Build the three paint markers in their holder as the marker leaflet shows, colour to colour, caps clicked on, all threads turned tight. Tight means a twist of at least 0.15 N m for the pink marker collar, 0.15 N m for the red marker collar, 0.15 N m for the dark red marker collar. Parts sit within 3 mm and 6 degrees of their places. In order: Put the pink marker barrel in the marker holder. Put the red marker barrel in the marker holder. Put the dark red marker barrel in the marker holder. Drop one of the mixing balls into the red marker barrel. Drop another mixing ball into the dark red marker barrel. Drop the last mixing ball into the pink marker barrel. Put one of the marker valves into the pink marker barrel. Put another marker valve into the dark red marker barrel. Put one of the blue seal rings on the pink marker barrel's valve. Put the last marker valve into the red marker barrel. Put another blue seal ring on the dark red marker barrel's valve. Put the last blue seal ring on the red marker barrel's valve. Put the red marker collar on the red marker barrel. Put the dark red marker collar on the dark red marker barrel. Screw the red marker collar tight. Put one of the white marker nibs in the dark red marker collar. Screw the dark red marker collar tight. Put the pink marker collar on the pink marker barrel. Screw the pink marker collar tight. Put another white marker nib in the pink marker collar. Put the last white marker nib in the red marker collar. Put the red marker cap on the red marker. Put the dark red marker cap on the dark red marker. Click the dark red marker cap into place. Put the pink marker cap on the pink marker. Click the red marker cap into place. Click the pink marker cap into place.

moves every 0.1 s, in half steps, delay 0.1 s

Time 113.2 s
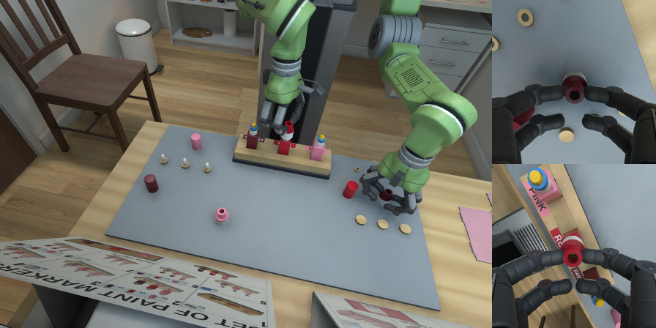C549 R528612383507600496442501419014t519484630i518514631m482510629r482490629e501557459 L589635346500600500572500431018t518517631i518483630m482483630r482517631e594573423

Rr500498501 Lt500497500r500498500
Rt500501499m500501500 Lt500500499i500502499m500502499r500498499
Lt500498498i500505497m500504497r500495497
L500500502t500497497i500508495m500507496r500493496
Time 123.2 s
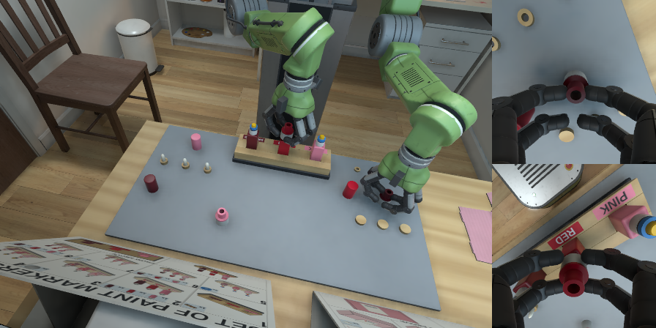C549 R532618380500600500579500438019t519481630i518517630m482516630r482483630e505574450 L589635346500600500572500431015t519517631i518486630m482487630r482512630e594572423

R500500502500374500500t500500501
R500498502498374500500
R500498502500374500500
R498500502500374500500
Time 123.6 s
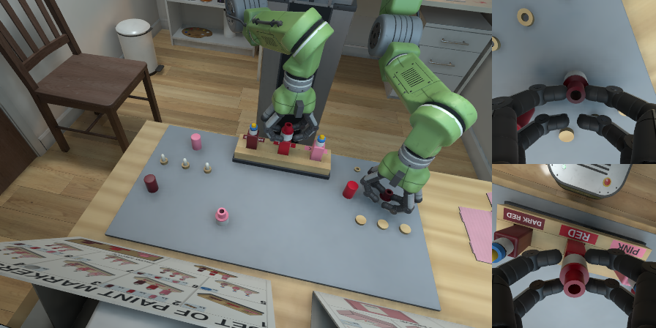C549 R532618380500600500597500522023t519480631i518519630m482519630r482481631e504572450 L589635346500600500572500431015t519517631i518486630m482487630r482512630e594572423

R500500502500376500500
R500500502500374500500
R500498502500374500500e500480502 Le500502498
R500498502500374498500
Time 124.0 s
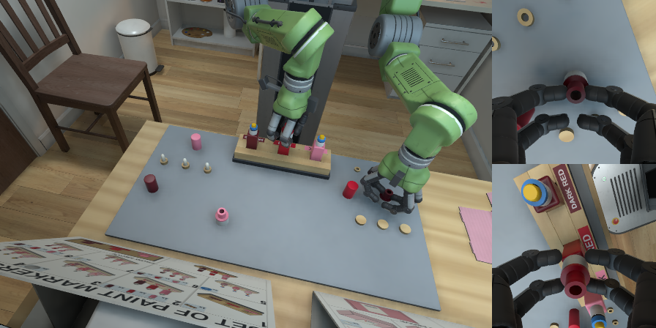C549 R532619380500600501544500590023t519480631i518519630m482519630r482481631e504570451 L589636346500600500572500431015t519517631i518486630m482487630r482512630e594572423

R500498502498374498500
R500500502498374498500
R500500502500374500500
R500498502500376500500
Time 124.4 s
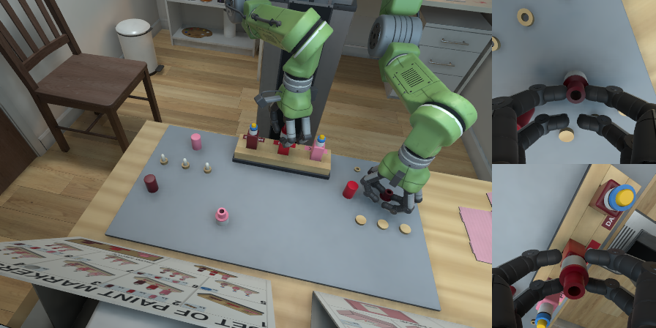C549 R532619380500600501458500591023t519480631i518519630m482519630r482481631e504567451 L589635346500600500572500431015t519517631i518486630m482487630r482512630e594573423

R500498502498374500500
R500498502498374500500
R500500502500374500500
R500500502500376500500
